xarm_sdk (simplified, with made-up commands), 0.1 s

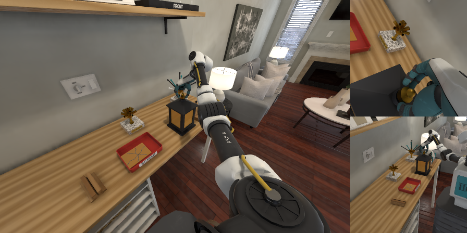R 567 -500 260, 0 0 -100, 76 64 0, 32, tips 15 23 124, 24 70 125, 6 71 125, -10 40 66, -21 39 59. Base. Head -37 38. Camera 66 -58 625, 62 -47 -62, -61 -80 0
arm.set_servo_cartesian([566.6, -499.6, 259.6, 179.9, -0.1, 130.2])
arm.set_gripper_position(286)
arm.move_thumb(15.0, 23.2, 124.1)
arm.move_index(23.7, 70.3, 125.1)
arm.move_middle(6.4, 70.6, 125.1)
arm.move_ring(-10.3, 40.3, 66.1)
arm.move_little(-21.3, 39.2, 59.4)
base.move(0.0, 0.0, 0.0)
head.move(-37.2, 38.1)

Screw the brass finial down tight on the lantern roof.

arm.set_servo_cartesian([566.4, -500.2, 259.7, 180.1, 0.0, 130.3])
arm.move_thumb(14.8, 23.0, 124.1)
arm.move_index(23.6, 69.5, 125.1)
arm.move_little(-21.7, 39.5, 59.5)
